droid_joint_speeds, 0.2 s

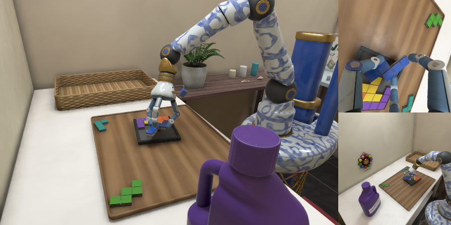R joints 23 23 -21 107 47 53 -44, 493 -217 83, 41 25 -88, 83 -49 25, 63, tips 0 -35 146, 37 21 146, -36 19 147. Torso joints 500. Camera 962 347 471, -61 -67 -42, -75 67 2

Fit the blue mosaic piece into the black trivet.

[0.30, 0.35, 0.10, -0.52, -0.11, 0.52, -0.60, 0.67, 0.000, 0.000, 0.000, 0.000, 0.000, 0.000, 0.000, 0.000, 0.000, 0.000]
